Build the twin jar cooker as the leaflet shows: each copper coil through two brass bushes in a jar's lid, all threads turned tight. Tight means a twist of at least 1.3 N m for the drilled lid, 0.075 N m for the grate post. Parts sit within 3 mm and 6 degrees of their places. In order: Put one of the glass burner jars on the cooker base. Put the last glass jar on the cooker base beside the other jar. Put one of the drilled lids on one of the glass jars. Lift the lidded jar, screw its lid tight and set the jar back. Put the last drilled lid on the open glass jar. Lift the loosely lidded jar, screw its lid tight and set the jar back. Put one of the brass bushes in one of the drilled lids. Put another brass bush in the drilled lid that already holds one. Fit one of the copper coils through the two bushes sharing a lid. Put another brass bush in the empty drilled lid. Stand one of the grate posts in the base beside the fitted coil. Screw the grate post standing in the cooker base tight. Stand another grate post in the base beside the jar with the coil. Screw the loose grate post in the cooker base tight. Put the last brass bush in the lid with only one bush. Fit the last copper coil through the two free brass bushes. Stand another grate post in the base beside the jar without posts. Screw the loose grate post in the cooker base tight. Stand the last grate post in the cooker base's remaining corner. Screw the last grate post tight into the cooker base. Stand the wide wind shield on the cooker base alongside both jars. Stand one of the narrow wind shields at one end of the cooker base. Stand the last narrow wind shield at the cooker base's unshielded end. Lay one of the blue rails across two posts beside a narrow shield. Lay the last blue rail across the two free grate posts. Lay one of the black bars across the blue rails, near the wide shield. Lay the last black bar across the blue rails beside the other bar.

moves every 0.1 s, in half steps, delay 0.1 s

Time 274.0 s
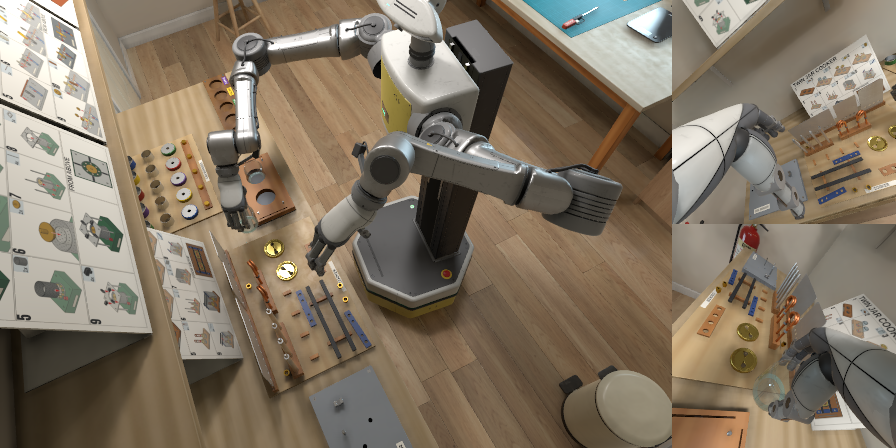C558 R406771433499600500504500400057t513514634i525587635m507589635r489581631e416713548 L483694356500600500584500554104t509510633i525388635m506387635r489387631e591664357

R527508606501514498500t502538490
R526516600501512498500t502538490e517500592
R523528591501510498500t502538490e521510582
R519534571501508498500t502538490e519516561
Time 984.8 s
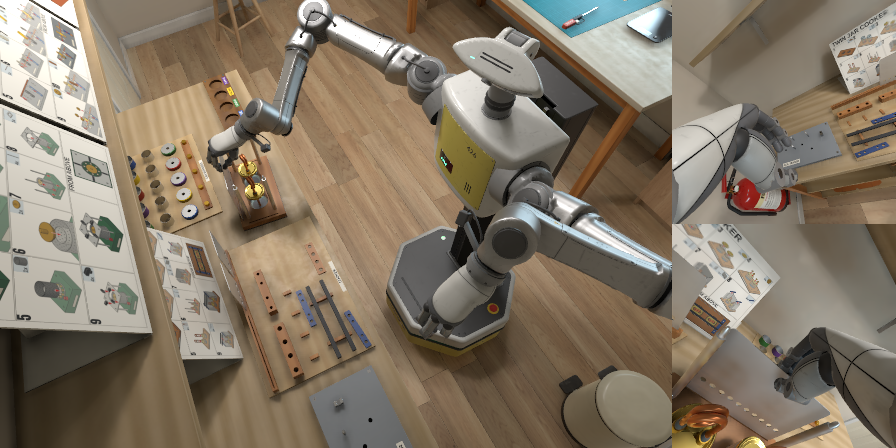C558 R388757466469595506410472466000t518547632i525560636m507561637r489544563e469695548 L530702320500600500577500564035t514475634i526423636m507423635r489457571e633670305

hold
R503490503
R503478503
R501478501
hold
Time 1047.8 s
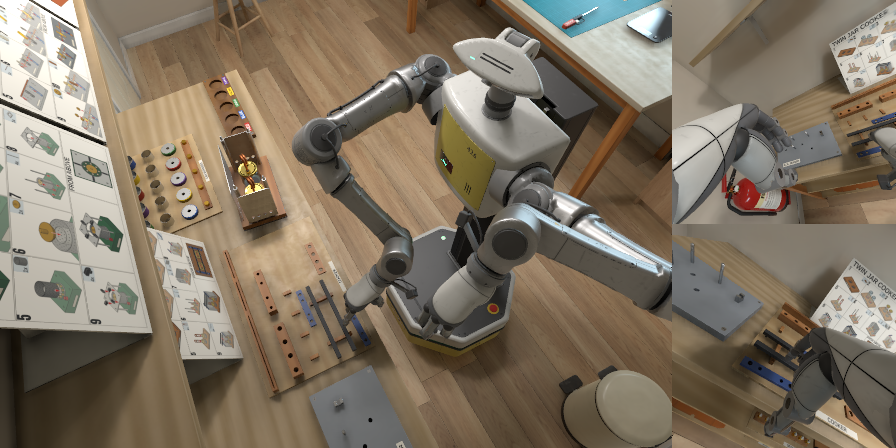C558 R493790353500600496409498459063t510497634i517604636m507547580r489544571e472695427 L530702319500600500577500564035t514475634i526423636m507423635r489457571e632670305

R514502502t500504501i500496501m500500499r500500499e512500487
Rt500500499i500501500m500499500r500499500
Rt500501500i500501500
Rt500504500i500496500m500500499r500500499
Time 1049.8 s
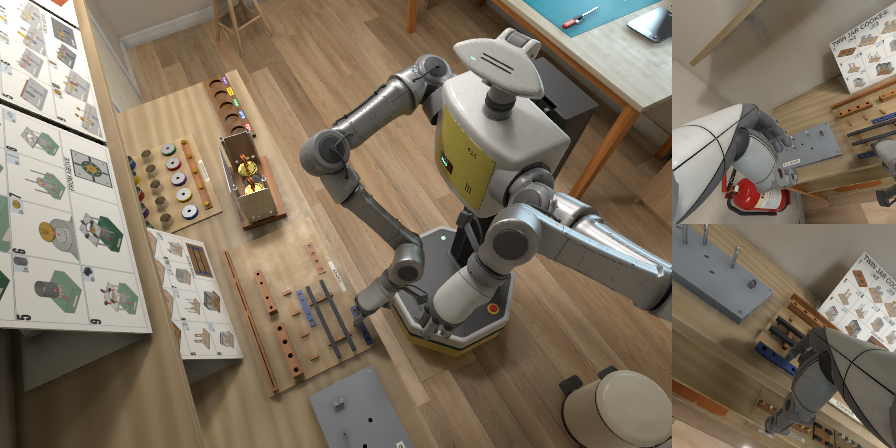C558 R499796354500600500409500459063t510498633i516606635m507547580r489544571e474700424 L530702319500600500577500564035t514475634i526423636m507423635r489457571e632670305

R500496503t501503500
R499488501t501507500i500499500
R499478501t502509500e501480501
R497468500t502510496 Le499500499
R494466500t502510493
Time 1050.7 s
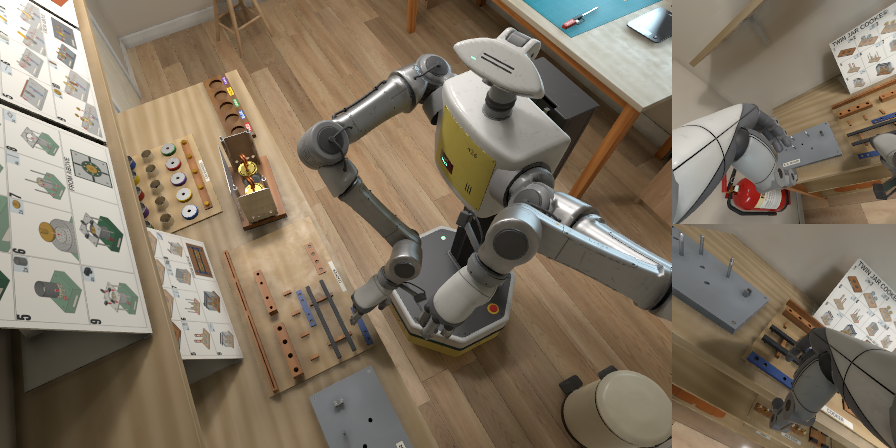C558 R496790352500600500409500459040t515519623i516604635m507547580r489544571e474694426 L530702320500600500577500564035t514475634i526423636m507423635r489457571e632670305

R484504494
R485504492
R485502492
R484502494t500499500
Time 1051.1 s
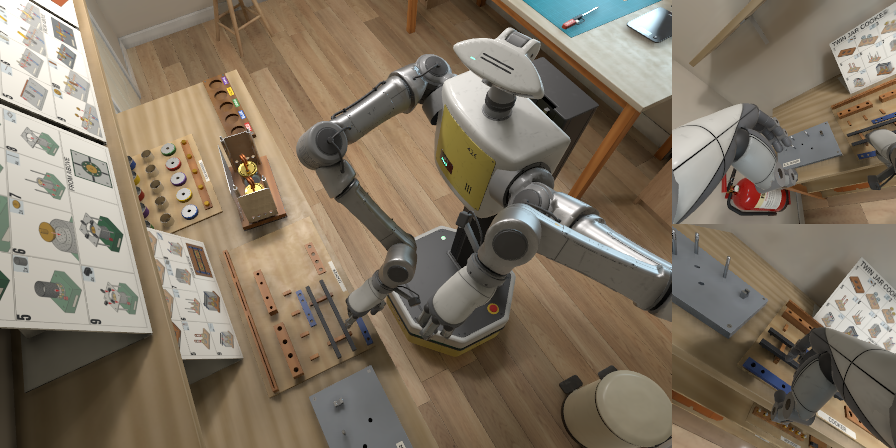C558 R492791350500600500409500459034t516526622i516604635m507547580r489544571e473696426 L530702319500600500577500564035t514475634i526423636m507423635r489457571e632670305

hold
R497500500t499496503i500497501
Rt498493505i500492501m500500498r500500499
Rt498491503i500498500m500500499r500499500
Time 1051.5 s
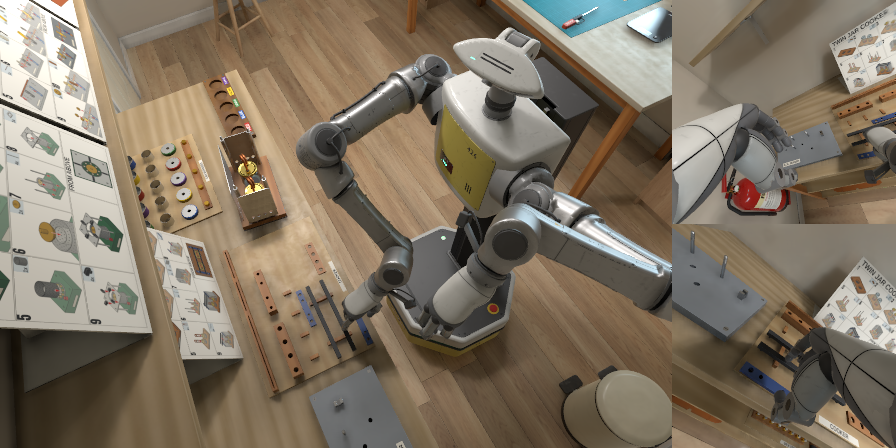C558 R491791349500600500409500459036t515523624i516603636m507547580r489544571e473696426 L530702319500600500577500564035t514475634i526423636m507423635r489457571e632670305

Rt500497498i500497500m500500501
Rt501503496i500496499m500500501
Rt502508497i500491496
Rt501507499i500490493r500501500
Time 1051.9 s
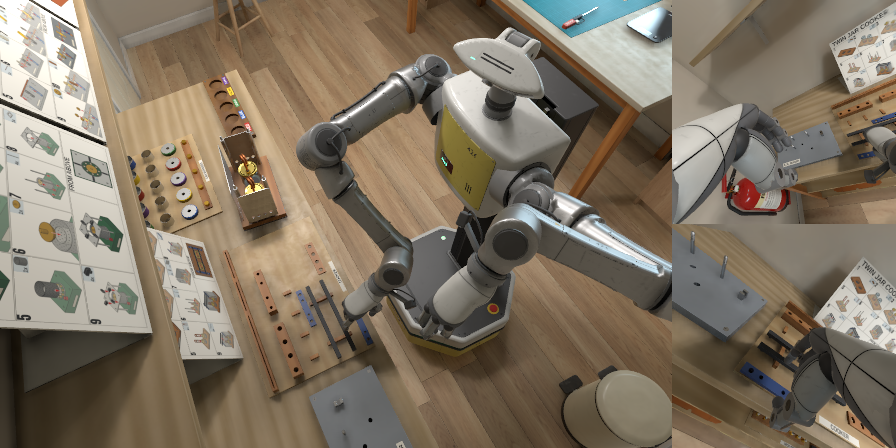C558 R491791349500600500409500459035t515520623i516595635m507547580r489543571e473696426 L530702319500600500577500564035t514475634i526423636m507423635r489457571e632670305

Ri500491491
Rt500501500i500491492
Ri501491495
Ri501491498
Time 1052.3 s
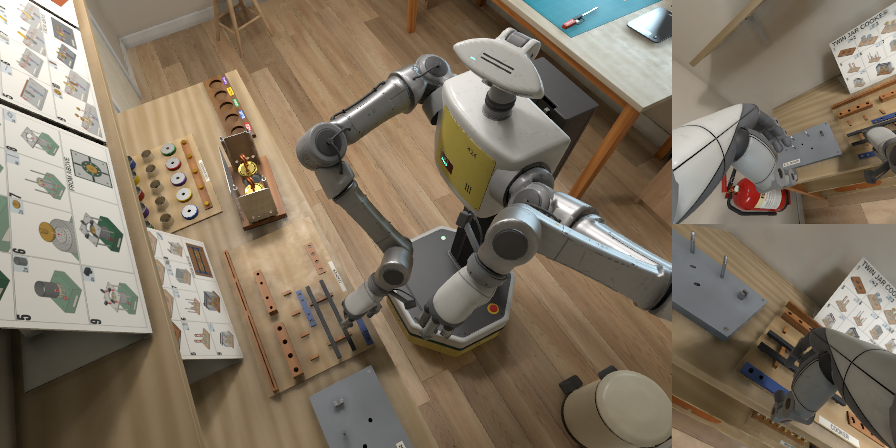C558 R491791349500600500409500459023t515525622i517582624m507547580r489544571e473696426 L530702319500600500577500564035t514475634i526423636m507423635r489457571e632670305

Rt500502500i500495500
Rt500504500i500495500
Ri501495500
Rt501504500
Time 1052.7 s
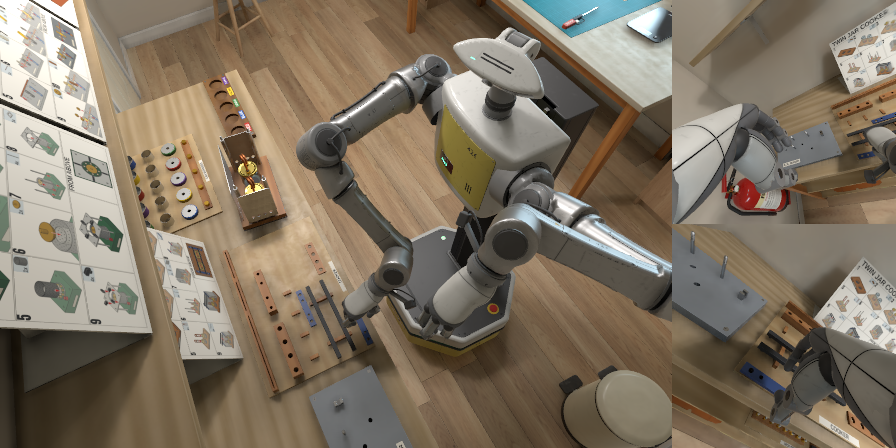C558 R491791349500600500409500459017t516527622i517574624m507547580r489544571e473696426 L530702319500600500577500564035t514475634i526423636m507423635r489457571e632670305

Rt500503499i500497499m500500499r500500499
Rt500501500i500499500m500501500r500499500
R500508503t500501500i500499500m500501500
R497522503t500504499i500496499m500500499r500500499
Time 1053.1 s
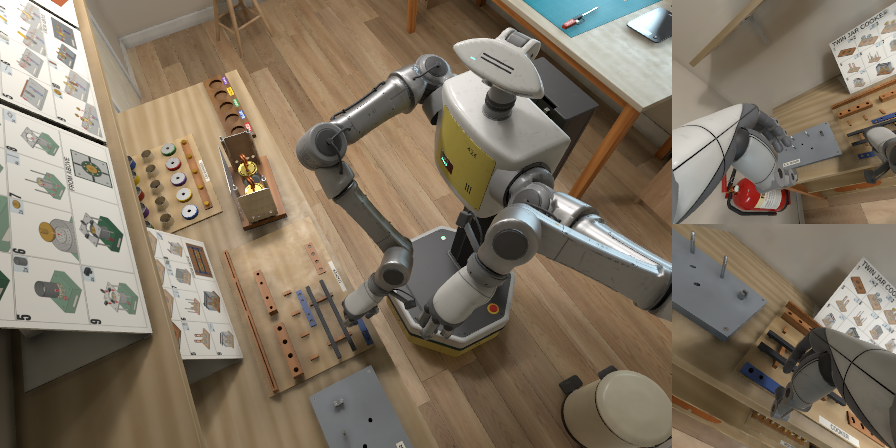C558 R491791349500600500409500459012t516530622i518571623m507547580r489543571e473696426 L530702319500600500577500564035t514475634i526423636m507423635r489457571e632670305

R496530502t500501500i500500501m500500501r500501500
R497532503i500501500m500500501e502526494
R500530503m500500501r500500501e504522493
R500528503e505520494 Le497502497
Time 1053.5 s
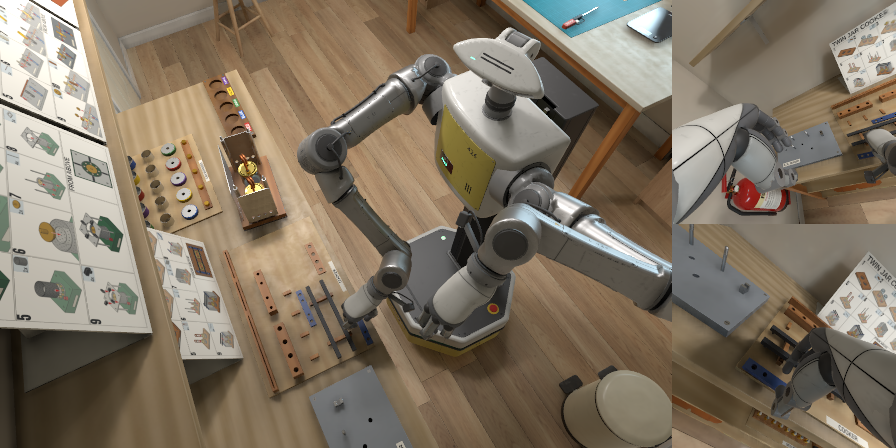C558 R490797349500600500409500459011t517532622i518570624m507547580r489544571e473700425 L530702319500600500577500564035t514475634i526423636m507423635r489457571e632670305

R502518504
hold
Ri500501502
hold
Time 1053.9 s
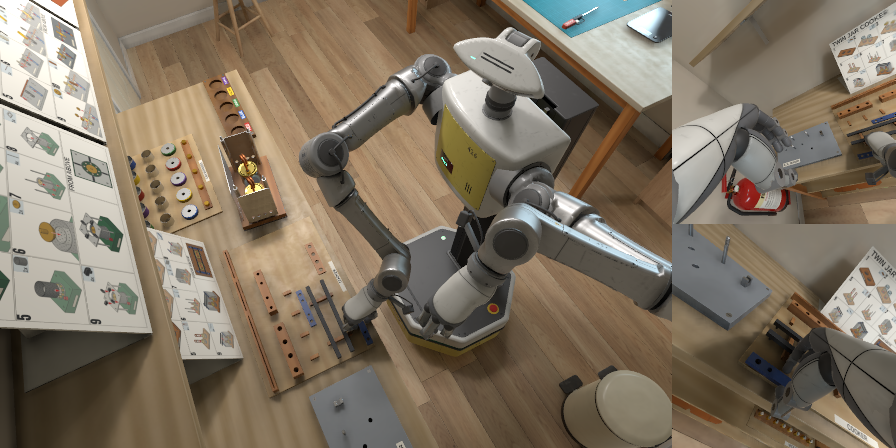C558 R490801349500600500409500459011t517531622i518570622m507547580r489544572e473703425 L530702319500600500577500564035t514475634i526423636m507423635r489457571e632670305

Rt500501500i499501502
Rt501504500i500498501
Rt501505500i500496501
Rt501505500
Rt500499500i501496501
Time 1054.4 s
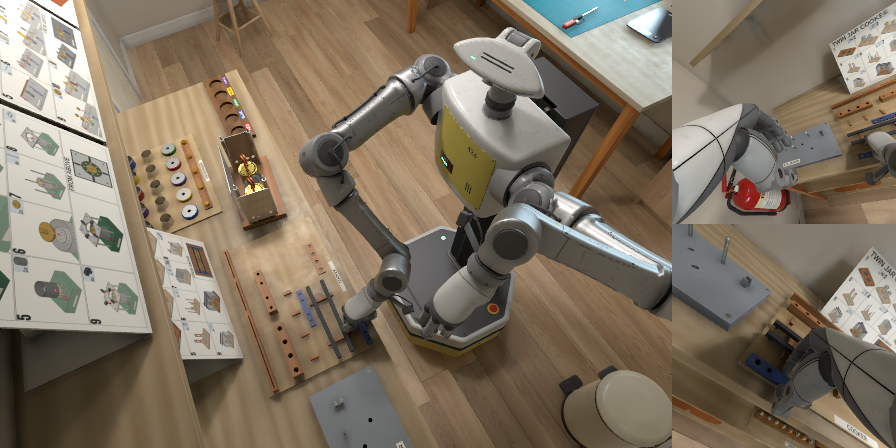C558 R490800349499600500409499459006t517535622i518568623m507547580r489544572e473703425 L530702319500600500577500564035t514475634i526423636m507423635r489457571e632670305

Rt500502500i500498500
Rt501512496i502489495m500500498r500500498
R506504502t502521492i503481490m500500496r500500497
Rt502524489i504478487r500500497
Rt502523490i504478488m500500497r500500497
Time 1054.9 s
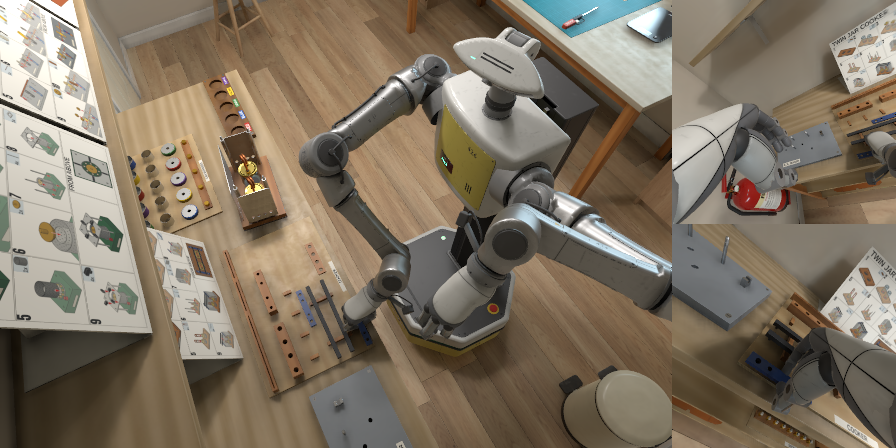C558 R490801349500600500409500459003t518538622i518566622m507547577r489544569e473703425 L530702320500600500577500564035t514475634i526423636m507423635r489457571e632670305

Rt502523490m500500497r500500497
Rt502523490m500500497r500500497
Rt502523490m500500497r500500497
Rt502523490m500500497r500501497
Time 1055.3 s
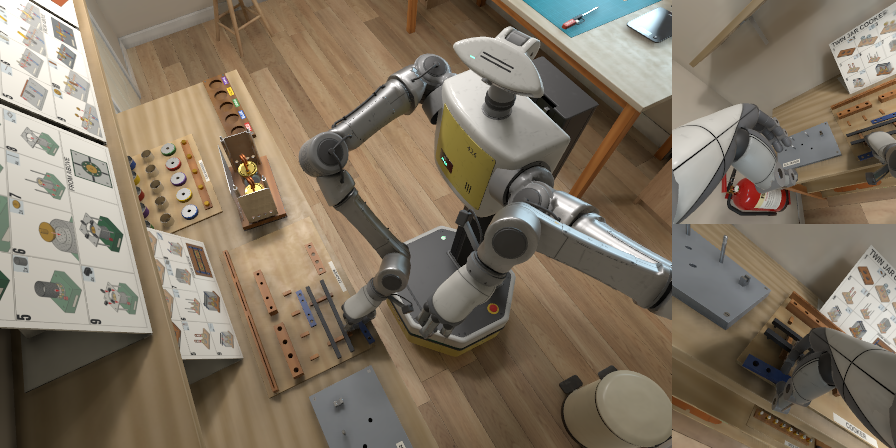C558 R490801350500600500408499460002t518538622i521566622m507547573r489544565e473703425 L530702320500600500577500564035t514475634i526423636m507423635r489457571e633670305

R504496498t502523490m500500497r500501497
R504490498t503523490m500500497r500501497
R503478497t503523490m500501497r500501498
R501466499t503524489r500501499
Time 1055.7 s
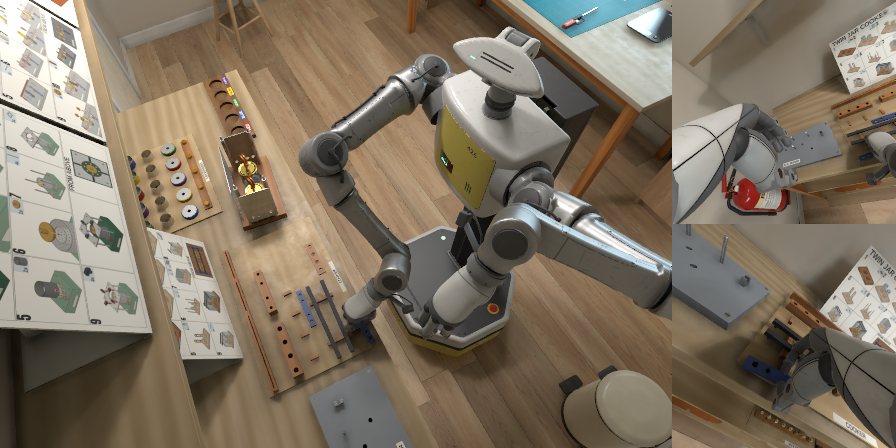C558 R490800349500600500409500459002t518538622i522565623m507547569r489545561e473702425 L530702319500600500577500564035t514475634i526423636m507423635r489457571e633670305

R500460503t503523489m500501499r500502499
R500460506t503523490
R502472504t503523490
Rt503523489
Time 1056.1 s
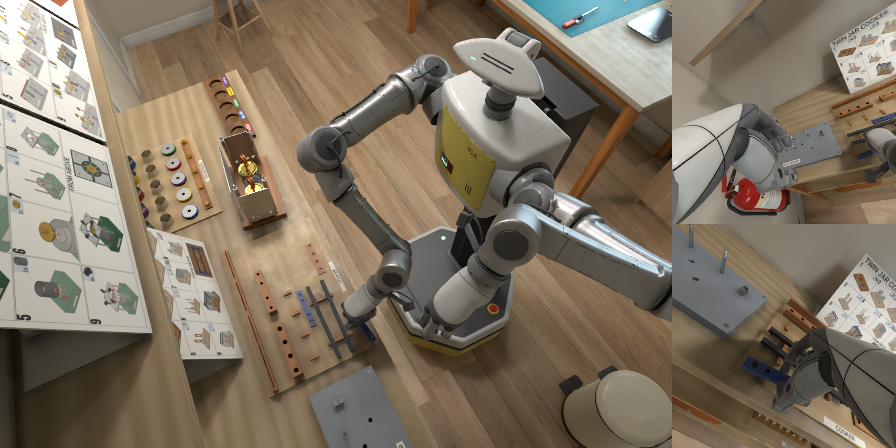C558 R490793349500600500409500459003t518538622i522565623m507548568r489547560e472697426 L530702319500600500577500564035t514475634i526423636m507423635r489457571e633670305

Rt503523489
hold
R500496503
R495482512499504499500e499484504
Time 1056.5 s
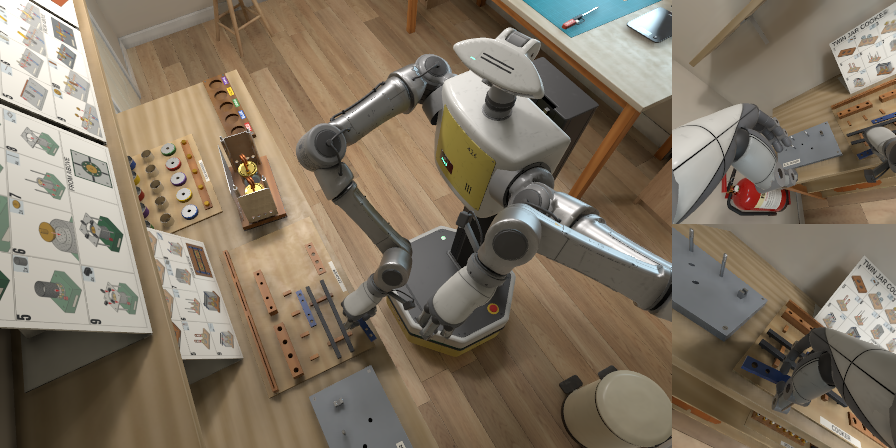C558 R490792349500600500409500459003t518538622i522565623m507548568r489547560e472697426 L530702319500600500577500564035t514475634i526423636m507423635r489457571e633670305

R489462522499508499500
R480438535500512500500
R472418547500516500500
R468406554500518500500e482428548
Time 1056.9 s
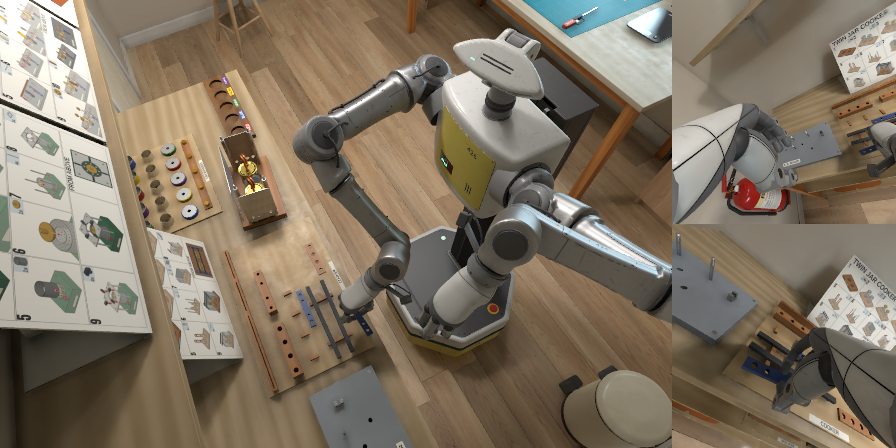C558 R487784354500600500406500465003t518538622i522565623m507548568r489547560e469688432 L530702319500600500577500564035t514475634i526423636m507423635r489457571e632671305

R467402556500518500500e486422552
R467400556501518501500
R464400559503520500500
R463406563503522500500
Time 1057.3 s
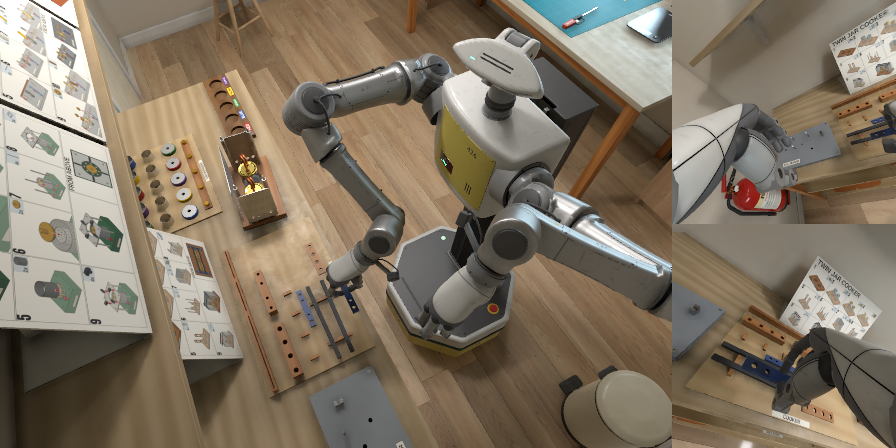C558 R480764365500600499403500477003t518538622i522565623m507548568r489547560e466673444 L530702320500600500577500564035t514475634i526423636m507423635r489457571e632670305

R459412568503524500500
R454422574501526501500e494444570
R448430583500528500500e495450575
R445444590500530500500e492460581
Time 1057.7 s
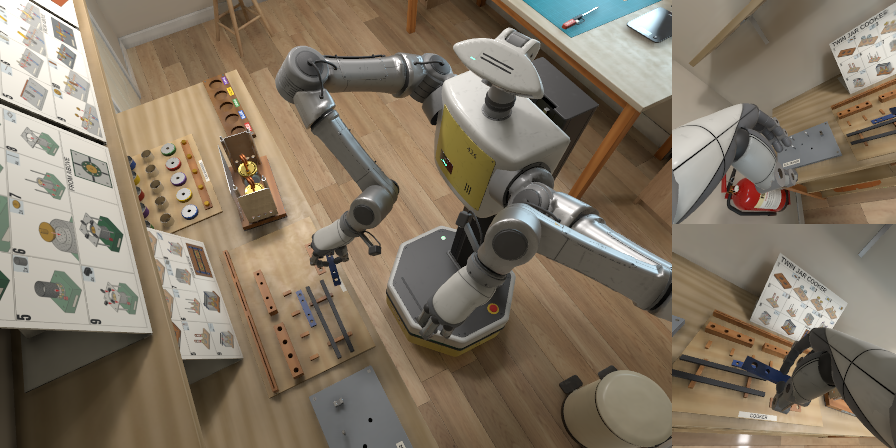C558 R471747379500600499400500494003t518538622i522565623m507548568r489547560e464661460 L530702319500600500577500564035t514475634i526423636m507423635r489457571e633670305

R442460596501532499500e492474578
R440474599503534500500t506524489e491484577
R438484600503536500500e490492574
R437492602501536501500e490498574
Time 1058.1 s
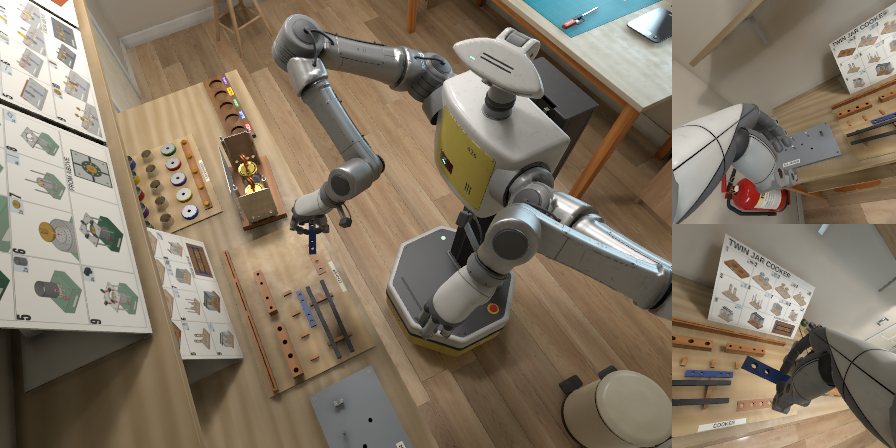C558 R459740398500600499401500517003t518538622i522565623m507548568r489547560e462657477 L530702320500600500577500564035t514475634i526423636m507423635r489457571e633670305

R437498602501534501500t506523489i501478488e492502576
R437498602501534501500t506523489e495504575
R437498602501536501500t507524489e497506572
R437498602501536501500t507524489i503479489e499508571
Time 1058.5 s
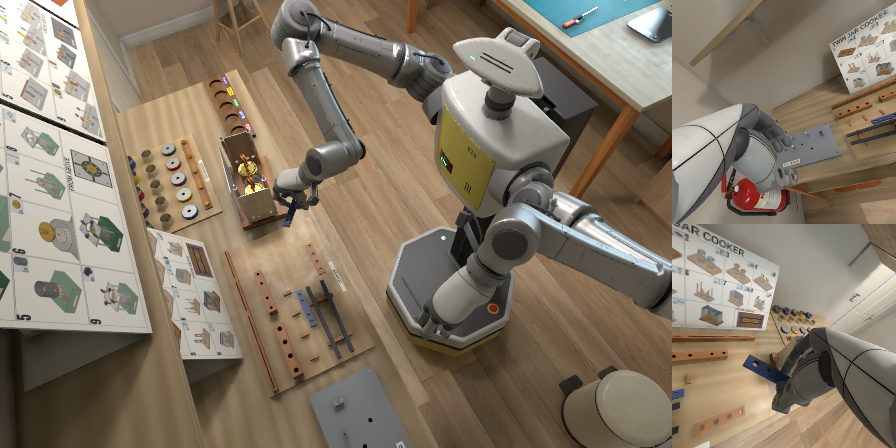C558 R446740418500600499408500540003t518538622i519566623m507548568r489547560e461658493 L530702320500600500577500564035t514475634i526423636m507423635r489457571e633670305

R437500602501536501500t507524488e502510571
R438498600500534500500t507524488e504512568
R440498602500534500500t507524488e507512565
R440498602501534501500t507524488e507512559
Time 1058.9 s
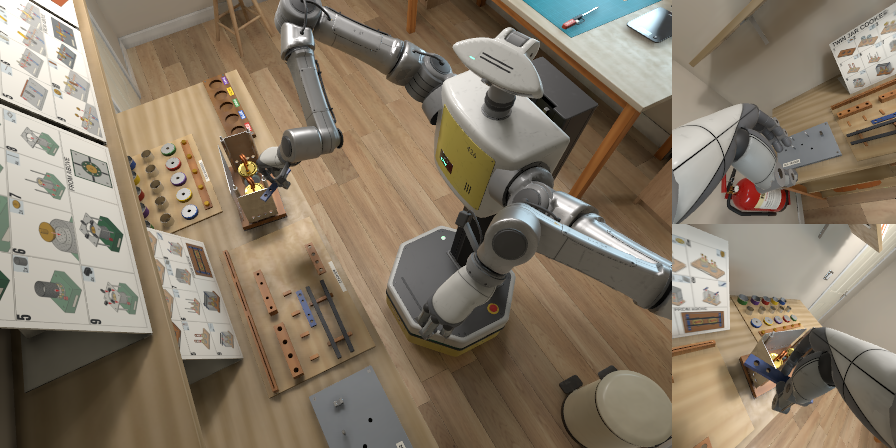C558 R434740435499600499419500559003t518538622i519566623m507548568r489547560e462659505 L530702320500600500577500564035t514475634i526423636m507423635r489457571e633670305

R438500600501534501500t507524488e508514555
R438500600501534501500t507524488
R438502600501534501500t507524488
R440506599501536501500t507524488
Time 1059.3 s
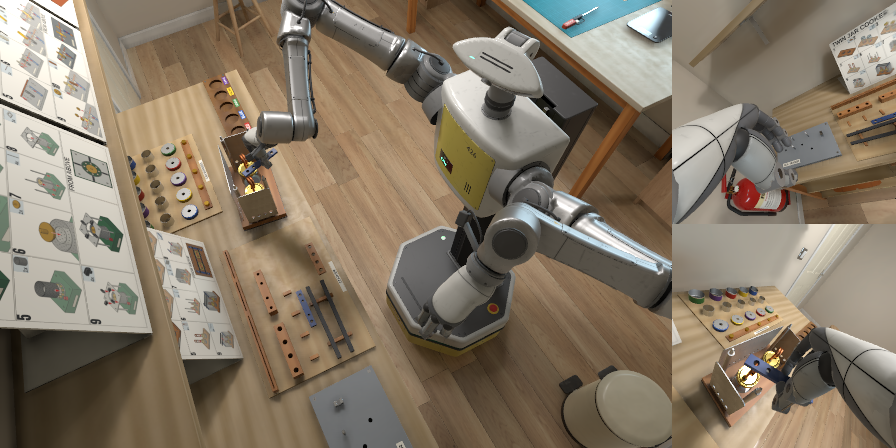C558 R420740458499600499438501578003t518538622i519566623m507548568r489547560e464663520 L530702320500600500577500564035t514475634i526423636m507423635r489457571e633670305

R440510599501536501500t507524488e503518532
R440514599501534501500t507524488e503516527
R441518597500532503500t507524488
R442520593500532503500t507524488
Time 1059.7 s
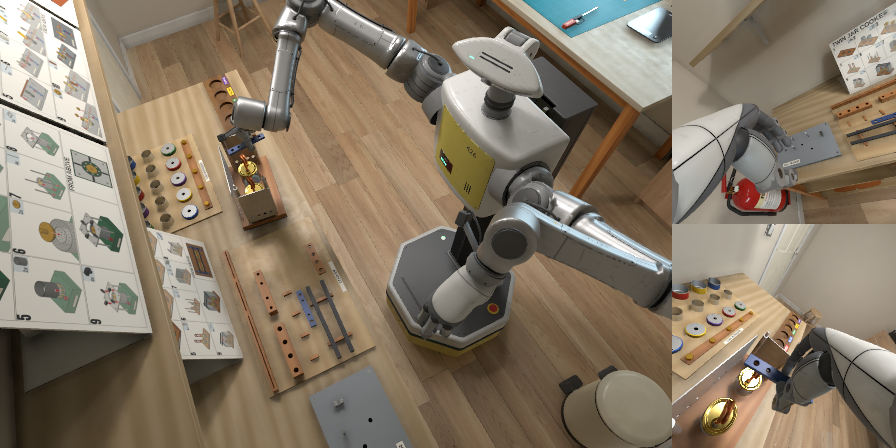C558 R407743478499600499459500591003t518538622i519566623m507548568r489547560e465667527 L530702320500600500577500564035t514475634i526423636m507423635r489457571e633670305

R446520588501530501500t507524488
R456514571501524501500t506524488
R470510549500518503500t506524488
R486504525500510503500t506524488
